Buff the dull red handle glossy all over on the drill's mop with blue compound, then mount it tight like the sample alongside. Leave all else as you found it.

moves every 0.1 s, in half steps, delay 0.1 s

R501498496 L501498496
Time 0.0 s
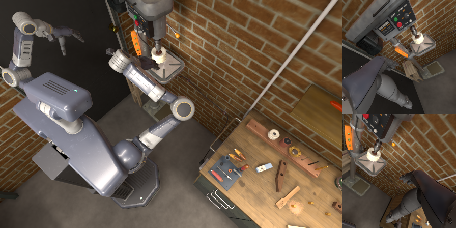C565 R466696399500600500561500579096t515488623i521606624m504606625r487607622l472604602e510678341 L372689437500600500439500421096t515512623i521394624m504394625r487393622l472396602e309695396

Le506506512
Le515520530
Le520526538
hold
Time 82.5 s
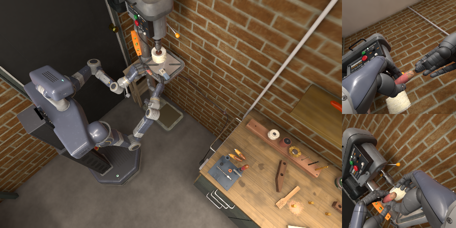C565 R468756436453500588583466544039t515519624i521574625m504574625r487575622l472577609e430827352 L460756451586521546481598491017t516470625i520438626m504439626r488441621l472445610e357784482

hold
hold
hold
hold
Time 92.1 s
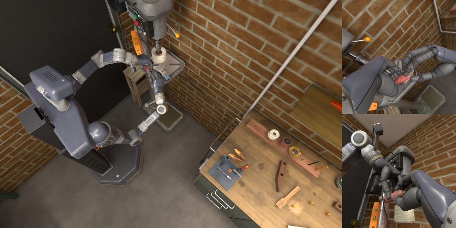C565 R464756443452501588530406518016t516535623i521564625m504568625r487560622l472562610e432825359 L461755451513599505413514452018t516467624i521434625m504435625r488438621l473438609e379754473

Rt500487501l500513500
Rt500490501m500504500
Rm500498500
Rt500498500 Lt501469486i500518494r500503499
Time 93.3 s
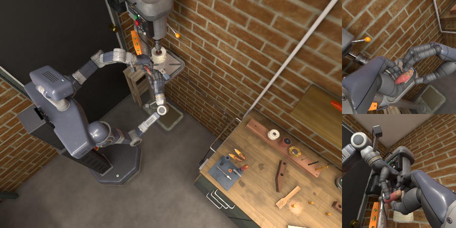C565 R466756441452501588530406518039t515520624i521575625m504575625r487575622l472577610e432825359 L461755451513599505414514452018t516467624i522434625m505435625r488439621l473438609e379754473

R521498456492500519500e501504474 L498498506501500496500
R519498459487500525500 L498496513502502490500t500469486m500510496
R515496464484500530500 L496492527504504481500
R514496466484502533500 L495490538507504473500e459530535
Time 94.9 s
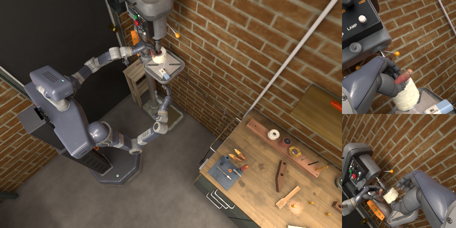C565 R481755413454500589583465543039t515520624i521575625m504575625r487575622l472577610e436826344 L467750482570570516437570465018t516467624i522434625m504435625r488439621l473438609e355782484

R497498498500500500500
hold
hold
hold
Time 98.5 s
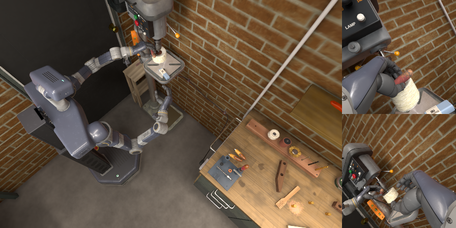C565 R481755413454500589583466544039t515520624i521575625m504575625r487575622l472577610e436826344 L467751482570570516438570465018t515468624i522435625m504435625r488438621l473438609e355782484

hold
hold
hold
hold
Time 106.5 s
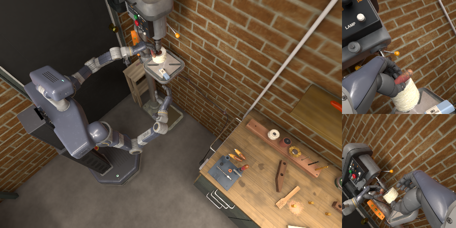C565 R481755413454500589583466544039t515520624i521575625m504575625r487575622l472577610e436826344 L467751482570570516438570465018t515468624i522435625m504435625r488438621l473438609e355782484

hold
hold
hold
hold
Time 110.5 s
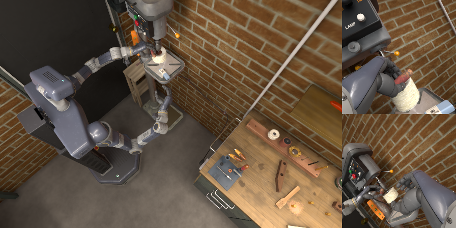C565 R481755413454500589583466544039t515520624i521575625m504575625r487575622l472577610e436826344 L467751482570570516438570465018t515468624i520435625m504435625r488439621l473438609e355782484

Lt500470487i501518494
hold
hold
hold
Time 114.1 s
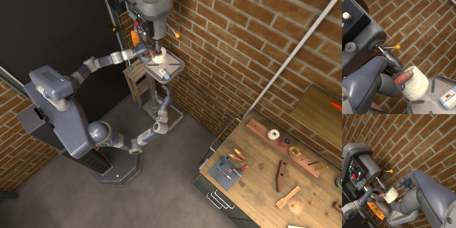C565 R481755413454500589583466544039t515520624i521575625m504575625r487575622l472577610e435826344 L464756488559570541434571475018t514468624i522435625m504435625r488437621l473438609e353781485

L497502505503500502500
L497504505503500502500
L498504506
L497504508503500502500
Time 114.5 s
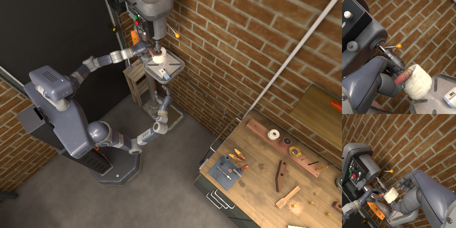C565 R481755413454500589583466544039t515520624i521575625m504575625r487575622l472577610e435826344 L463756490558569543433571477018t515467624i520434625m504435625r488438621l473438609e352780485

L495504507503500502500t503471487i500519494e492494504
L497502505503500502500
L497502505503500502500
L497502505506500502500
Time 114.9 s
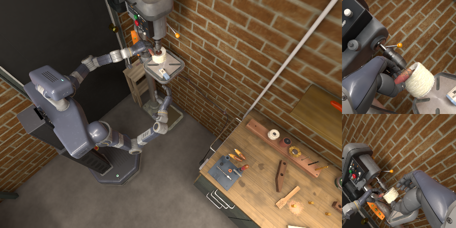C565 R481755413454500589583466544039t515520624i521575625m504575625r487575622l472577610e435826344 L462756492557569544432570478018t516467624i520434625m504435625r488438621l473438609e350779486

L497502505
L495502507505500503500
L495498507509500504500
L497496505512500504500t500471487
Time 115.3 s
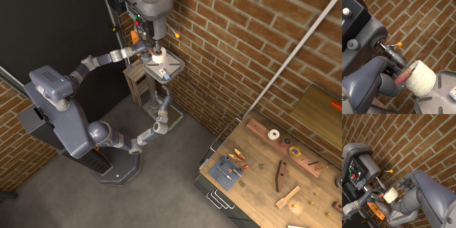C565 R481755413454500589583466544039t515520624i521575625m504575625r487575622l472577610e435826344 L461756494556568547431570480018t517467624i520433625m504435625r488439621l473438609e349779486

L496496502512498504500
L494498501512496504500
L492500497506494502500
L490500493500490500500
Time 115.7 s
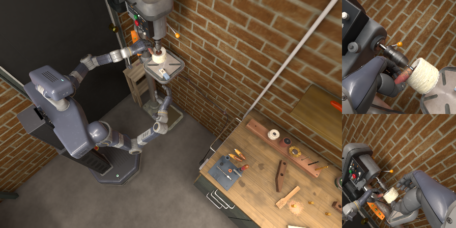C565 R481755413454500589583466544039t515520624i521575625m504575625r487575622l472577610e435826344 L461756496553566553429569485018t516467624i520433625m504435625r488439621l473438609e349777487

L489500492497488498500
L489500495495488497500
L491500496497490498500
L492498497498494499500
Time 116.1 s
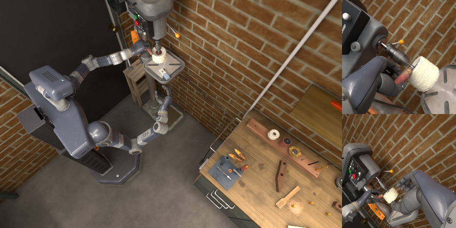C565 R481755413454500589583466544039t515520624i521575625m504575625r487575622l472577610e435826344 L459756495550566556432570479018t516467624i520434625m504435625r488439621l473438609e351779486

hold
hold
Lt499471487
hold
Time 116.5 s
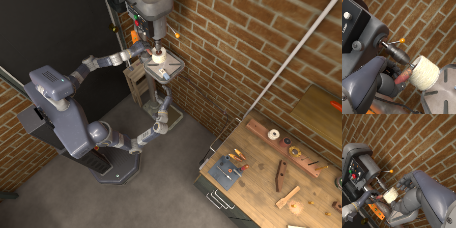C565 R481755413454500589583466544039t515520624i521575625m504575625r487575622l472577610e435826344 L458756494549566557433570476018t516467624i520434625m504435625r488439621l473438609e351779486

hold
hold
L497498498
hold
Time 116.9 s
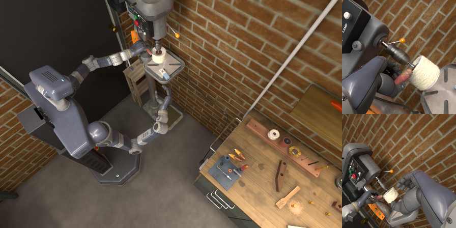C565 R481755413454500589583466544039t515520624i521575625m504575625r487575622l472577610e435826344 L458756494549566557433570476018t516467624i520434625m504435625r488439621l473438609e351779486

hold
hold
hold
hold
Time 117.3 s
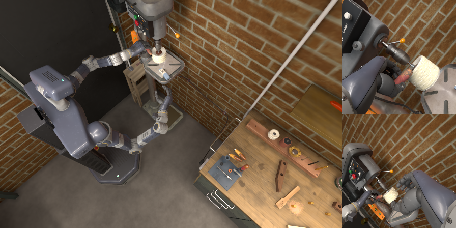C565 R481755413454500589583466544039t515520624i521575625m504575625r487575622l472577610e435826344 L458756494549566557433570476018t516467624i520434625m504435625r488439621l473438609e351779486

hold
hold
hold
hold
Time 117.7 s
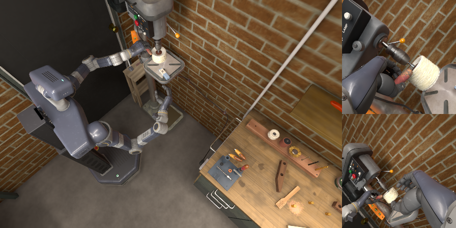C565 R481755413454500589583466544039t515520624i521575625m504575625r487575622l472577610e435826344 L458756494549566557433570476018t516467624i520434625m504435625r488439621l473438609e351779486

hold
hold
hold
L500500500502498501500
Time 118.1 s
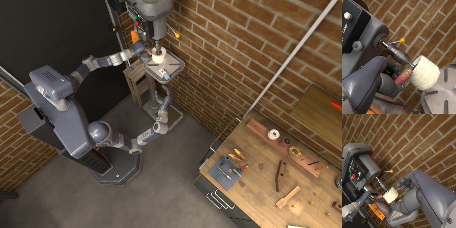C565 R481755413454500589583466544039t515520624i521575625m504575625r487575622l472577610e435826344 L458756494549566557433570476018t516467624i520434625m504435625r488439621l473438609e351779486

L502502504503498502500
L503504502505500503500
L503504502
L503504500498504499500
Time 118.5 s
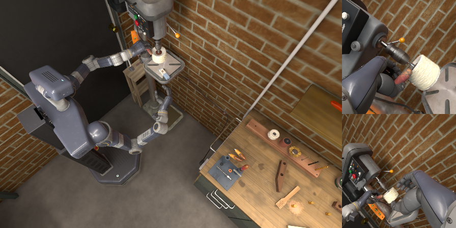C565 R481755413454500589583466544039t515520624i521575625m504575625r487575622l472577610e435826344 L458756495547566559432569477018t515467624i520434625m504435625r488439621l473438609e352779486

L504504498494508498500t500472488r500502499e489498505
L503504495492510497500
L503502492491510496500
L504500491492508497500
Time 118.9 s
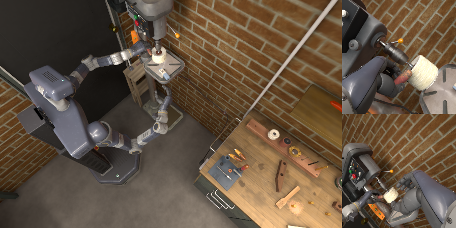C565 R481755413454500589583466544039t515520624i521575625m504575625r487575622l472577610e435826344 L459757495551567554431569478018t513468624i521435625m504434625r488438621l473438609e350779486

L504498491494506498500t503470488i500517494
L505500489496504499500
L504502488497504498500
L504502488t504469487i499516494
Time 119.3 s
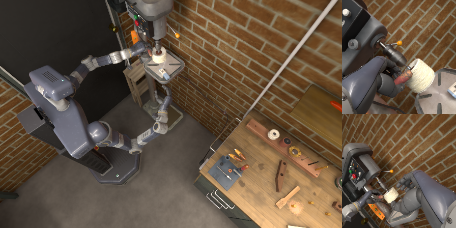C565 R481755413454500589583466544039t515520624i521575625m504575625r487575622l472577610e436826344 L460757493554569548431570478018t513468624i521436625m504435625r488438621l473438609e350779486

L504500491498502499500
L505500489497504500500
L505500486496504499500
L505500486t505469487r500502500
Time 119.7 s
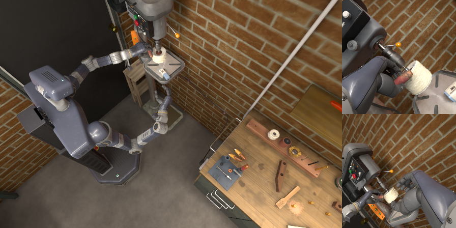C565 R481755413454500589583466544039t515520624i521575625m504575625r487575622l472577610e436826344 L461758491556569546432570479018t513468624i521436625m504435625r488438621l473438609e350780486

L504500488498502499500
L504500488498502499500
L505500486498504499500
L506500487497504498500t506469486
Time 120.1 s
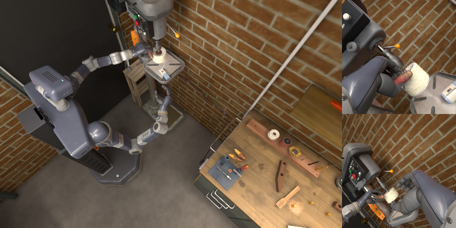C565 R481755413454500589583466544039t515520624i521575625m504575625r487575622l472577610e436826344 L462758489557569544432570478018t513469624i521436625m504435625r488439621l473438609e351780485

L506500487496504499500
L505502489496504499500
L504500488497504498500
L504500488497506498500
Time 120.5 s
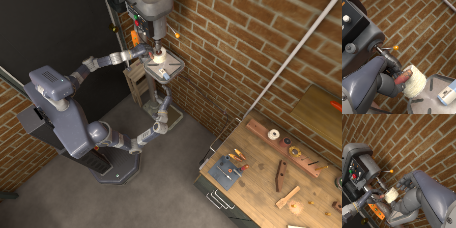C565 R481755413454500589583466544039t515520624i521575625m504575625r487575622l472577610e436826344 L463757486559570540432570478018t515468624i521435625m504435625r488440621l473438609e352781485

L505500489496506499500
L504500491494504498500
L504498488494504498500
L504500488497506498500t502470487i500518494
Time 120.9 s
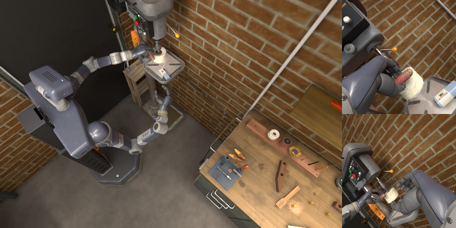C565 R481755413454500589583466544039t515520624i521575625m504575625r487575622l472577610e436826344 L463757484561570536432570478018t517468624i521435625m504436624r488439621l473438609e352781485

L502500490498504499500
L501500491498504499500
L501500491500504500500
L500504493503504502500
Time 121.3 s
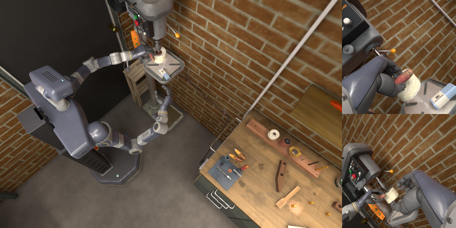C565 R481755413454500589583466544039t515520624i521575625m504575625r487575622l472577610e436826344 L464757482563570532432570479018t517468624i522435625m504436624r488439621l473438609e352782485

L500506493506504502500
L498508496509504501500
L497506498509504501500
L496504499506504502500
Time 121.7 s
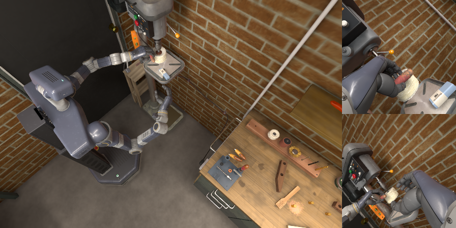C565 R481755413454500589583466544039t515520624i521575625m504575625r487575622l472577610e436826344 L464759481563570534431570484018t517468624i522435625m504436624r488439621l473438609e351782485

L496502502504502501500t500470487m500508497r500502499
L497500505
L497500508502498501500
L496500509502496501500
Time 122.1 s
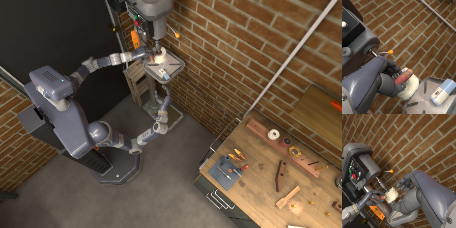C565 R481755413454500589583466544039t515520624i521575625m504575625r487575622l472577610e436826344 L463759482563569535430570487018t517468624i522435625m504436624r488439621l473438609e350782485

L497498508500494500500e498494503
L497498508500494500500e502496501
L499498509500494500500e503500500
L500500507500494500500
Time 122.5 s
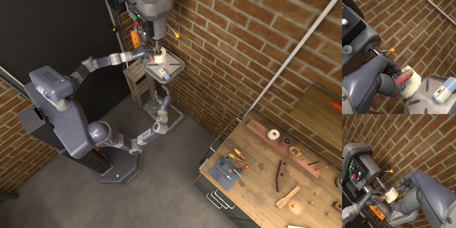C565 R481755413454500589583466544039t515520624i521575625m504575625r487575622l472577610e436826344 L462759484561569538430570485018t516468624i522435625m504436624r488439621l473438609e349782486

L498500506502492501500
L498500506502494501500
L498498506500496500500t503467485i498518494m501509498l500501500
L498500506500496500500
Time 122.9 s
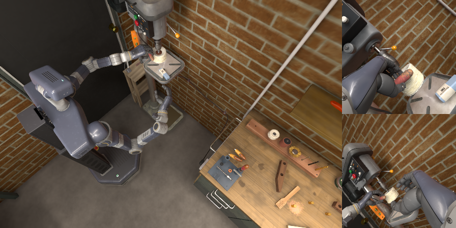C565 R481755413454500589583466544039t515520624i521575625m504575625r487575622l472577610e436826344 L462760486559570541431570482018t516468624i522435625m504436624r488439621l473438609e350782485

L498500506501496498500
L497500508500496500500
L497498508500496500500
L497498508500496500500
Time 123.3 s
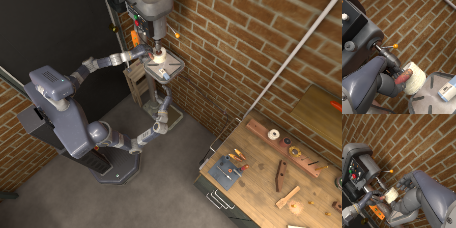C565 R481755413454500589583466544039t515520624i521575625m504575625r487575622l472577610e435826344 L461760488558569543431570479018t517468624i522435625m504436625r488440621l473439609e350782485

L497500508500496500500
L497500508
L497500508500496500500
L499498509
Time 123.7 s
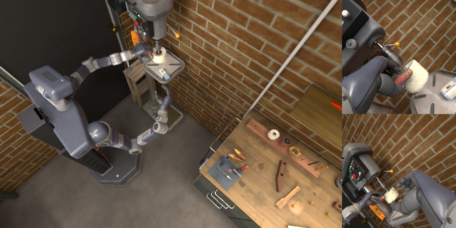C565 R481755413454500589583466544039t515520624i521575625m504575625r487575622l472577610e436826344 L460760490556569545432570478018t516468624i522435625m504436625r488440621l473439609e350782485

L497498508500496500500
L497498508503494500500
L497500508
L497500505500496500500
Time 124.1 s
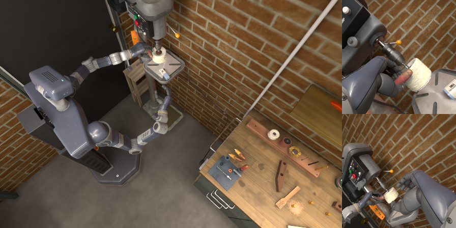C565 R481755413454500589583466544039t515520624i521575625m504575625r487575622l472577610e436826344 L460759492555569547433570476018t516468624i522435625m504435625r488440621l473439609e350782485

L495500507500494500500
L495498507500490500500
L495498504500488500500
L494498501502486501500
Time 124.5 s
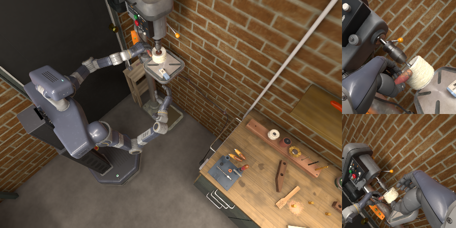C565 R481755413454500589583466544039t515520624i521575625m504575625r487575622l472577610e436826344 L459760494553569550434570473018t515468624i522435625m504435625r488440620l473439609e350783485

L493498500502486501500e513490499
L486498495500490500500
L480496493500494500500
L482496495
